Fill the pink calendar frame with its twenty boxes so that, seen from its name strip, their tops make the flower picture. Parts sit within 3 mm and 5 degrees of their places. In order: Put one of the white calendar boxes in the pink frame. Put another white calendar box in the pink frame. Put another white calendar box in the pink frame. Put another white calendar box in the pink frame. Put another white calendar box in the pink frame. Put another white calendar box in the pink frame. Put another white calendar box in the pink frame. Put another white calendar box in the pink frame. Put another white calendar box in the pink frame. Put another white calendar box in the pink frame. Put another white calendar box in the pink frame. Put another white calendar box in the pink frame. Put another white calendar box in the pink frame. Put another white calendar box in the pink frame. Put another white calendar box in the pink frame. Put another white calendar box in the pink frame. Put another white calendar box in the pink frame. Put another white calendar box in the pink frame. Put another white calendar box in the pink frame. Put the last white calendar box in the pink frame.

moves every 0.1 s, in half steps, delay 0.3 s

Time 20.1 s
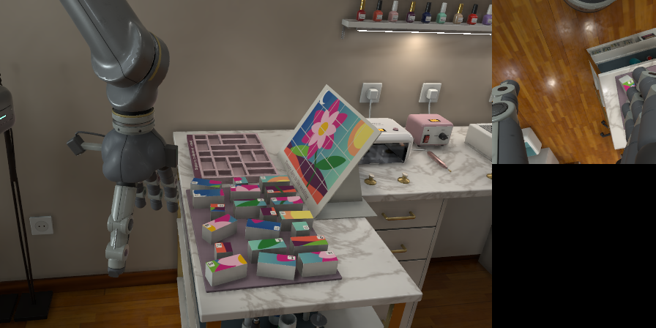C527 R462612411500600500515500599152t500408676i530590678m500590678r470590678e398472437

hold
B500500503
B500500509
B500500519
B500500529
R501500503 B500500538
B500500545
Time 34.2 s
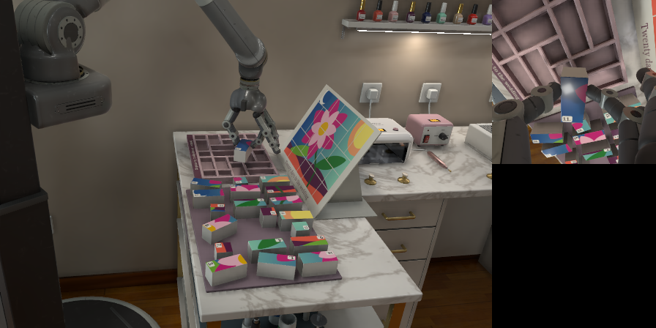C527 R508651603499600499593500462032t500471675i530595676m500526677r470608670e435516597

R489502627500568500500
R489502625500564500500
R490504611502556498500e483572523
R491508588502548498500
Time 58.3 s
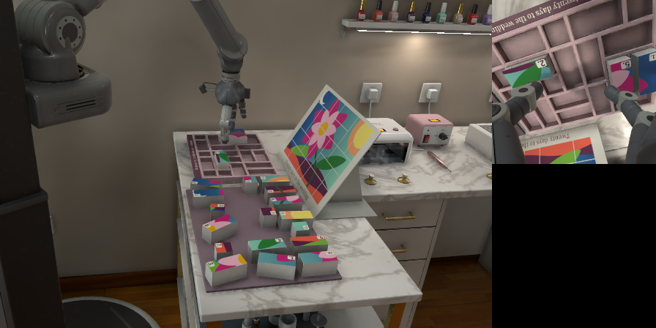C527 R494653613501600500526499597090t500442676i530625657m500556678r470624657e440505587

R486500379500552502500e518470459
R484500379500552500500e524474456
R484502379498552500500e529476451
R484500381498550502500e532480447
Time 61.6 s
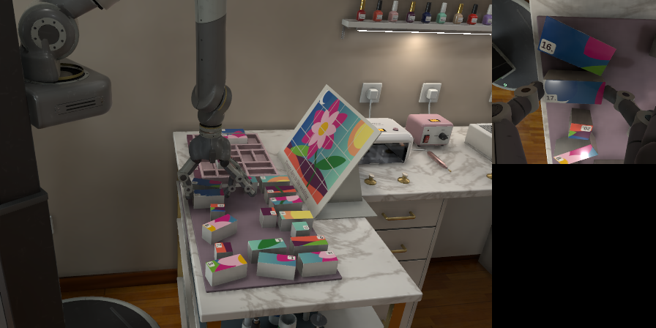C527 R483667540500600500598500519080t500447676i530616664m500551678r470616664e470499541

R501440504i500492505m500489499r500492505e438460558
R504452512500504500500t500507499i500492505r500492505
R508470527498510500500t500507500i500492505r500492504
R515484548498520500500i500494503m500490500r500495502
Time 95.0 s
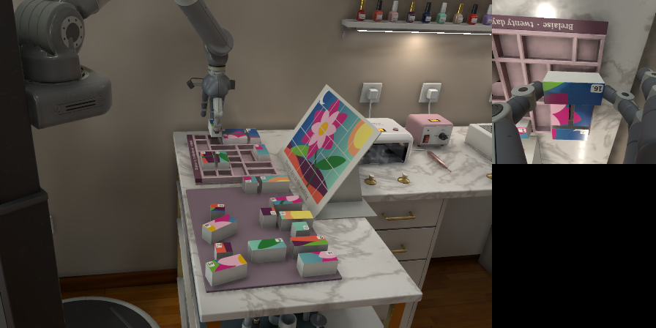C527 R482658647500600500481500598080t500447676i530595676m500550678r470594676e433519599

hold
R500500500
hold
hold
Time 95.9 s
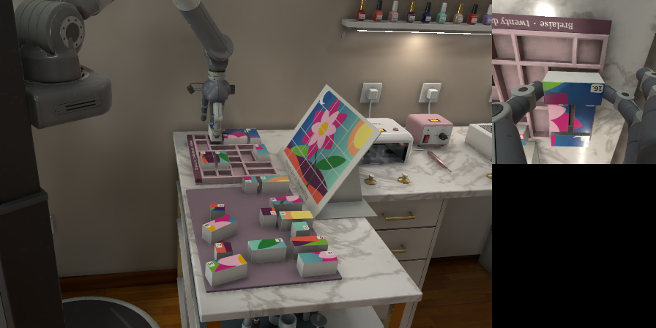C527 R482660647500600500481500598080t500447676i530595676m500550678r470594676e433519599

R500518500
R500520498
R500516498
R500510500t500508499m500488499
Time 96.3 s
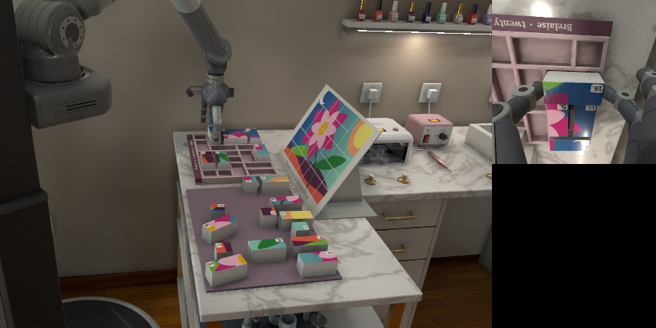C527 R481664647500600502481498598080t500447676i530595676m500550678r470594676e435521599

R500504500t500503500m500496500
Rt500499500m500501500
Rt500498500m500502500
R500500500t500497501m500503500
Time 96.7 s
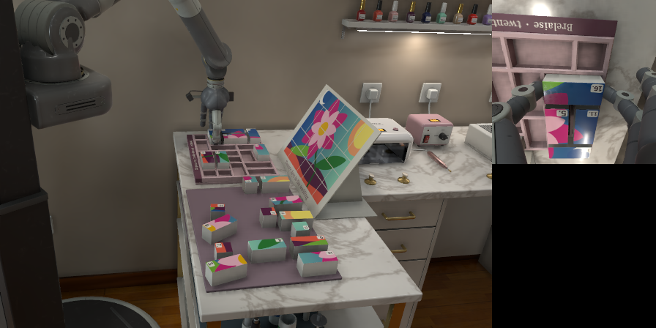C527 R481667647500600502481498598080t500446676i530595676m500550678r470594676e435523600

Rt500496501m500504500
Rt500488501i500514492m500513500r500514493
Rt500487500i500520488m500511500r500520489
Rt500490499i500521487r500517490
Rt500496499i500515489r500515490
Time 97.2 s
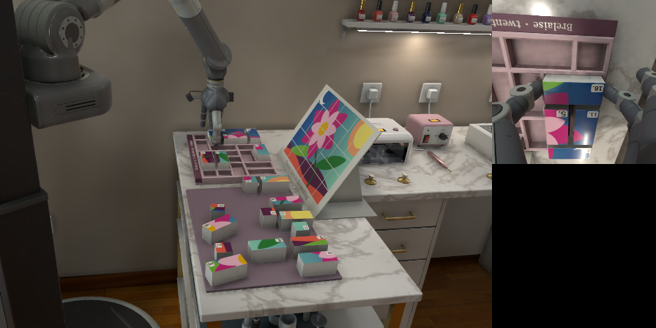C527 R481667647500600502481498598089t500442677i530595676m500554678r470595676e435523600

Rt500500499i500511492r500511492
Ri500508494r500509493
Ri500505496r500506495
R500496500
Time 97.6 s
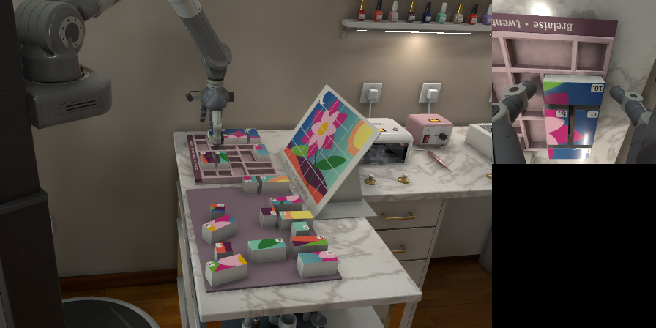C527 R481667647500600502481498598109t500432677i530618662m500564678r470616664e435523600

R500474500498500500500
R500450498496500499500t500504500i500502498m500496500r500501499
R504444489496508499500m500495500r500501499
R512450474498522500500t500504500
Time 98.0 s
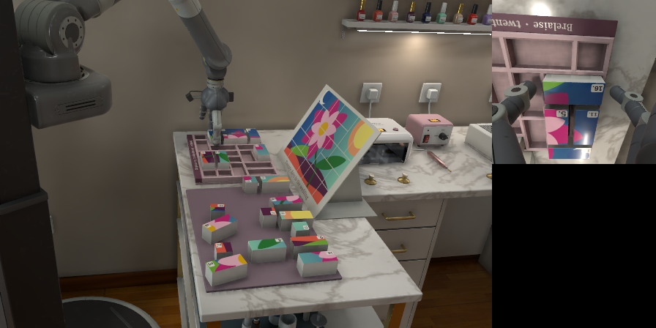C527 R481666647500600502481498598108t500433676i530622659m500564678r470624658e435521599

R522468448498540502500t500503500m500495500
R533484424498558500500m500496500
R542494401500576500500t500503500
R547498384500590500500t500503500e515478480
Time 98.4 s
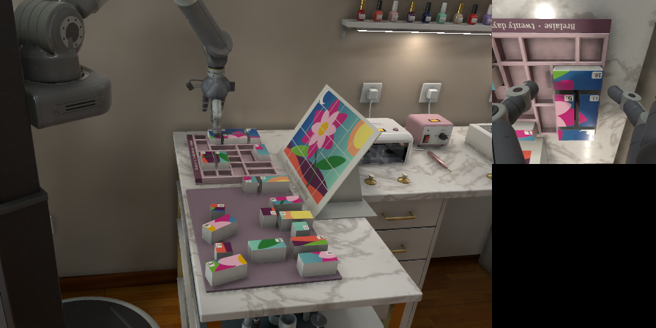C527 R483655643501600501493500600100t500436676i530622660m500560678r470624657e432513596

R550500375500594502500t500504500e518486483
R550500377500594502500t500501500m500496500r500499501
R550500377498594500500t500504500i500500499m500490500r500495504
R550500375498594500500t500501500i500503497m500498500r500500501
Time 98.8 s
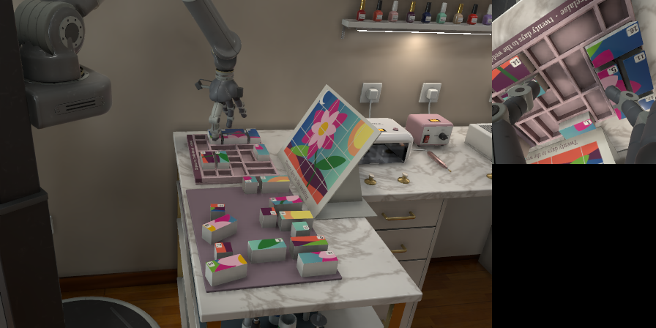C527 R492654619501600500552500586094t500439676i530622660m500557678r470625657e435508592

R550500375500592500500t500502500i500505496m500503500r500501499
R550500377500592500500i500505496
R550500377500592500500i500505496e536518484
R548500377500594500500
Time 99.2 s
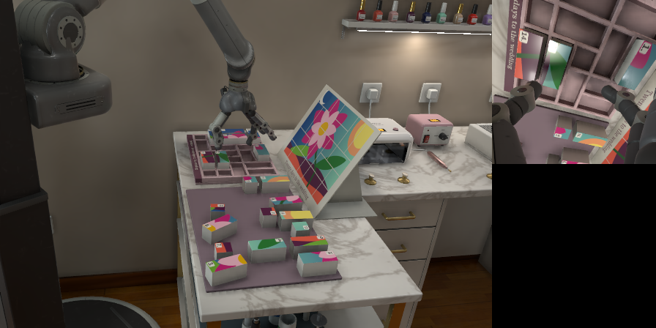C527 R503653592500600500596500529087t500441676i530619662m500551678r470623659e443507587

R548500377500592500500
R550500377500592500500
R550500379500592500500
R548500377500594500500
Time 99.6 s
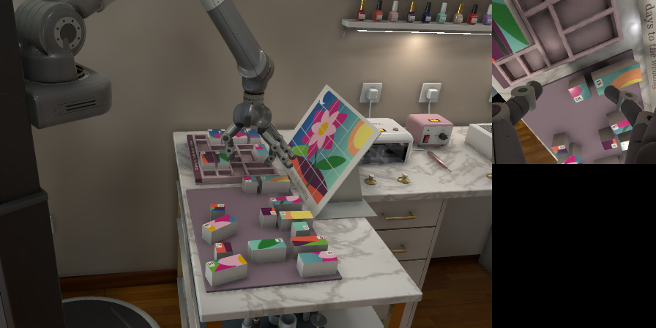C527 R514654565500600500590500457091t500442676i530625657m500556678r470624657e452512583

R548498377500594500500e552548472
R548498377500592500500e554554468
R548500379500592498500
R548500377500594498500
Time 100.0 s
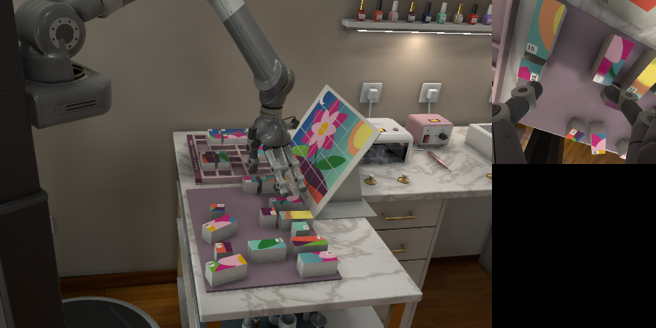C527 R525653537499600500539501408091t500442676i530625657m500556678r470624657e464521576

R548500377500592500500
R548500377500592500500
R550500377498594498500
R547500382498592498500e544566429
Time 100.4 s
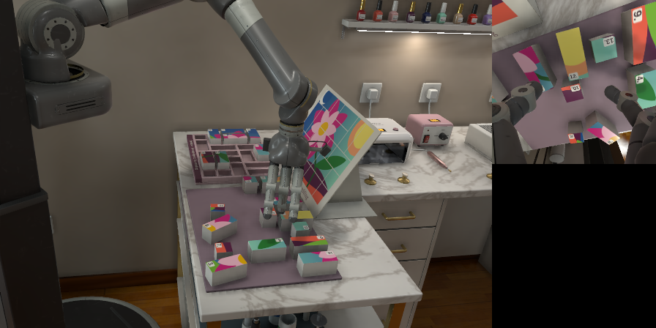C527 R537653507499600501459500409091t500442676i530625657m500556678r470624657e476533565

R541504395500580498500
R533510414500564498500
R523516440500546498500
R515520465500528498500
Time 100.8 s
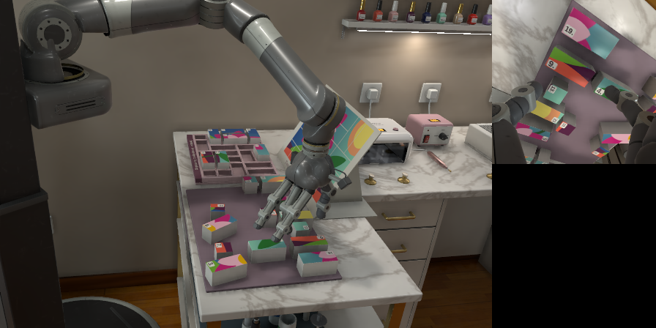C527 R546653484499600500414499450091t500442676i530625657m500556678r470624657e486547548

R506514487500512498500
R501504496
R500500500
hold
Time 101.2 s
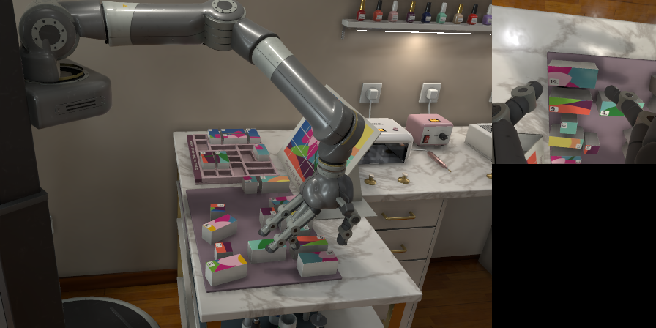C527 R551657472499600500402499479091t500442676i530625657m500556678r470624657e489553540

hold
hold
R500520500
R500540500500502500500
R498540498
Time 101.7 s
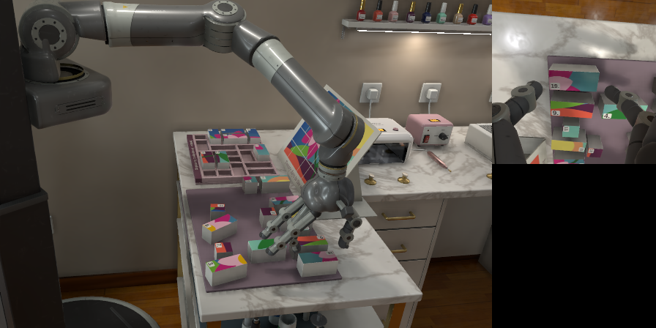C527 R551657472500600500402500479091t500442676i530625657m500556678r470624657e489553540

R500528498
R500518500
R500510502t500504500m500496500
R500506500t500505500m500495500
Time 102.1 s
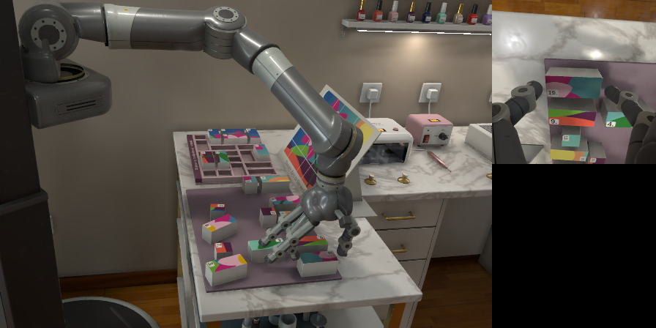C527 R551665472499600500402500480091t500442676i530625657m500556678r470624657e490558538

hold
Rt500499500m500499500
Rt500503500i500498502m500495500r500499501
Rt500507500i500494505m500489499r500495505
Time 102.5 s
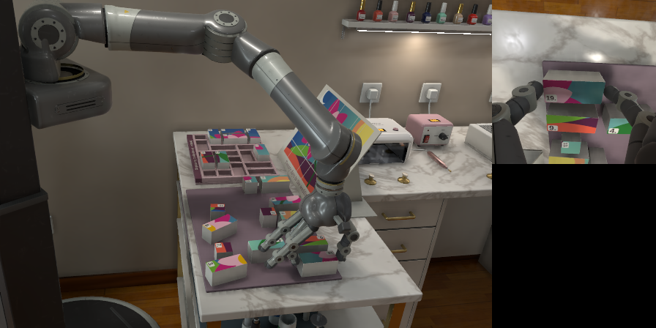C527 R551667472500600500402500480085t500445676i530625657m500553678r470624657e490559538

Rt500510499i500493506m500484498r500493506
Ri500493506r500493506
R500496500t500512499i500492506m500484498r500492506
R500480500i500492506m500485499r500492506
R500462500t500510500i500492506m500487499r500492506e498482512
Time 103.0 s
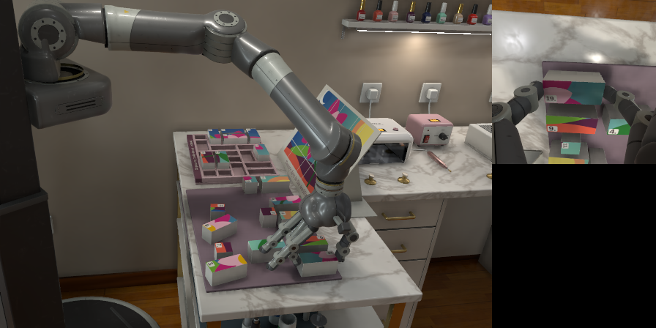C527 R551667472500600500402500480080t500446676i530619662m500550678r470618662e490559538

R500446502t500508499i500492505m500488499r500492505
R498440502500498500500i500492505m500489499r500492505
R496452511500496500500r500493504
R492468526500492500500t500507500i500494503r500492504
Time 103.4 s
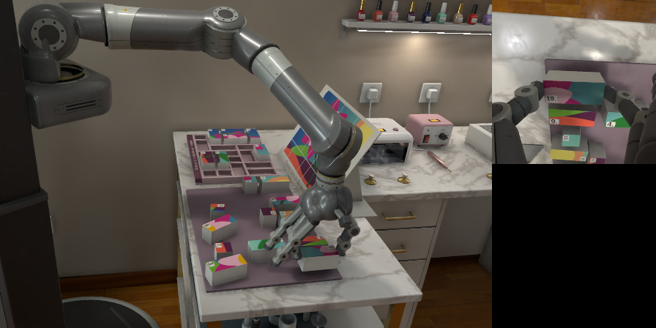C527 R551659472500600500402500480080t500447676i530610669m500550678r470610669e489555540

R488482552500484500500i500495503m500490499
R481490576500478502500t500506500i500495502r500494503
R475496599500470502500i500496502r500495502
R468500612498466500500e459474589
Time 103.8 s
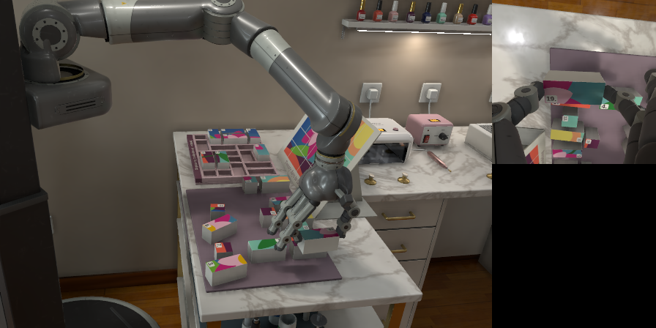C527 R549652478501600500404501473081t500447676i530602673m500551678r470600674e487547546

R467500618498464500500t500508500i500496502m500489499r500497501e453478590
R466500621500464502500e450478582
R468500620500464502500
R468502620500462502500
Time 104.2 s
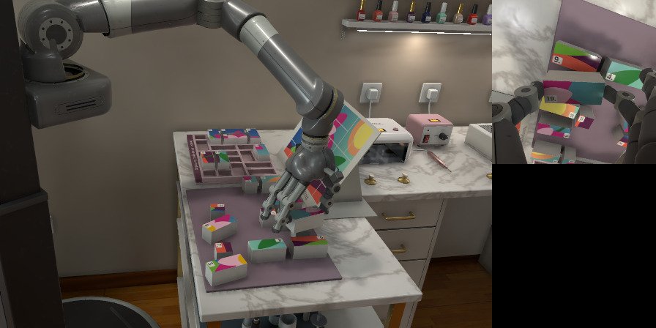C527 R543651502501600499414501449081t500446676i530598675m500551678r470595676e478541565

R468500620500462502500
R467500618500464502500
R469500618500464500500
R468502620500464500500i500499500m500488499e437488554
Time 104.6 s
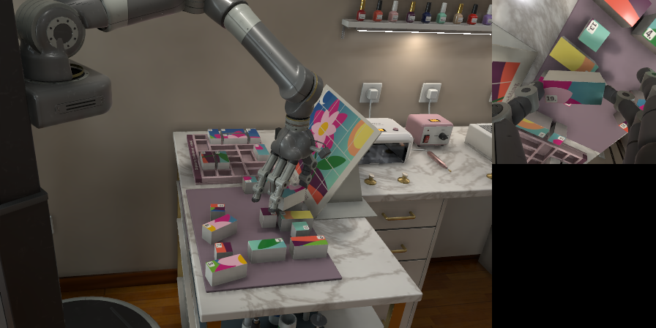C527 R536651528500600500432500427081t500447676i530595676m500551678r470595676e466536581

R468500622500464502500e437492550
R466500621500464502500e442490541
R467500618502464502500t500510499m500484498e443490537
R467502618502462502500t500511499
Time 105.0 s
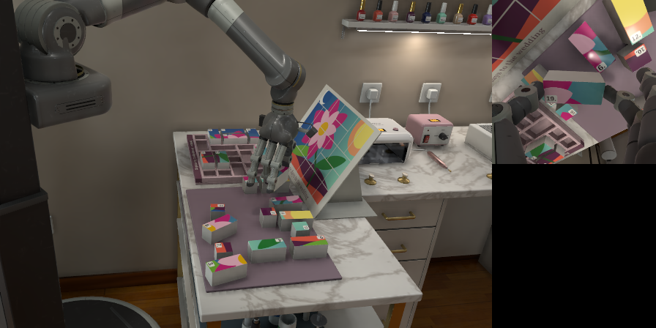C527 R529652555500600499455500411080t500447676i530594677m500551678r470595676e452533593

R468502620500462500500m500483498
R468500620500464500500
R468500620502464500500
R469500616502464500500
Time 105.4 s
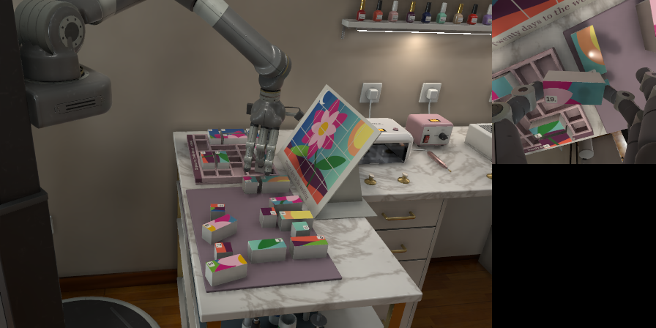C527 R522652581500600500482500402080t500447676i530594676m500550678r470595676e439531601

R473504601500468500500
R476508584500474500500e474518516
R483512559502482500500
R491518534502490500500
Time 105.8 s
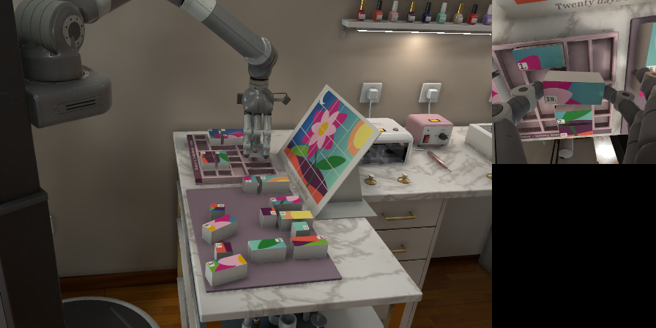C527 R515652606500600500509500400080t500447676i530594676m500550678r470595676e430532605

R496530515
R500538502
R500526500
hold
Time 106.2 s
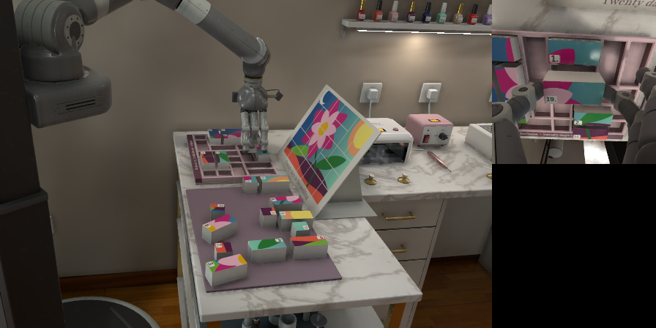C527 R512657616500600500518500402080t500447676i530594676m500550678r470595676e428536607

hold
hold
hold
R500506498498500500500
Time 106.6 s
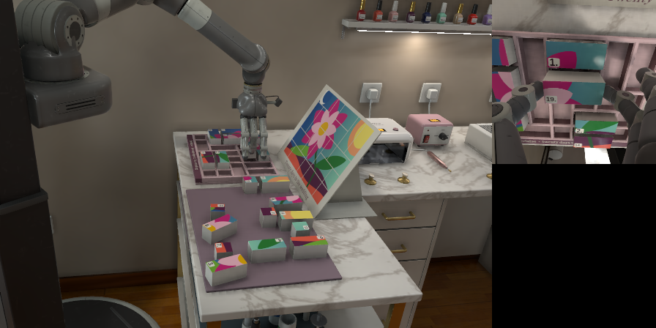C527 R512660616500600500518500402080t500447676i530594676m500550678r470595676e429538607

R500510498496500501500
R500514498496500501500
R500516498
R500518500
R500518500
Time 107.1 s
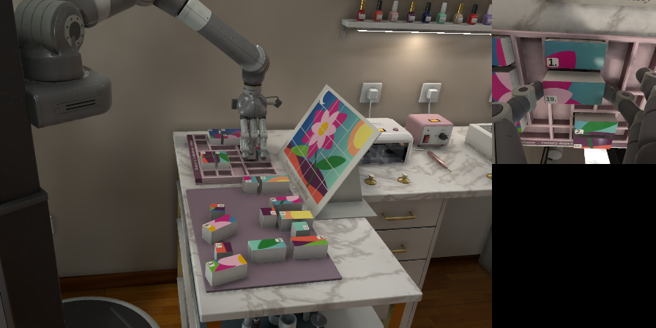C527 R512662615500600498518499402080t500447676i530594676m500550678r470595676e429540607

R500516500
R500512500t500508499m500488499
Rt500503500m500496500
Rt500499500m500501500
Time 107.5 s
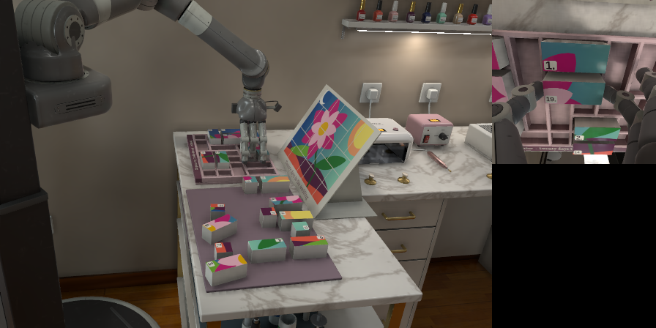C527 R512666615500600498518498402080t500447676i530594676m500550678r470595676e430543607

Rt500498500m500502500
Rt500497501m500503500
Rt500496501m500504500
Rt500496501
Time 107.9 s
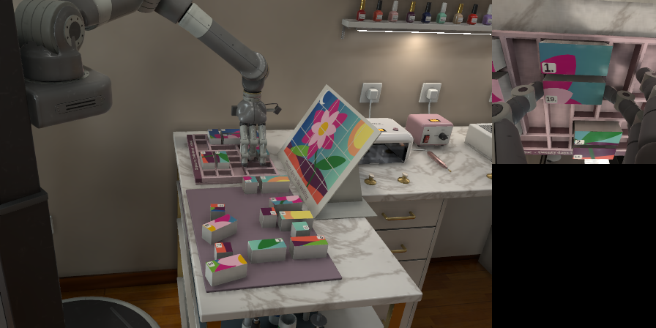C527 R512667615500600498518498402083t500446676i530594676m500552678r470595676e430543607

Rt500494500i500510495m500507500r500510495
Rt500492500i500517491m500509500r500517491
Rt500493499i500517491m500508500r500517491
Ri500516489r500516489
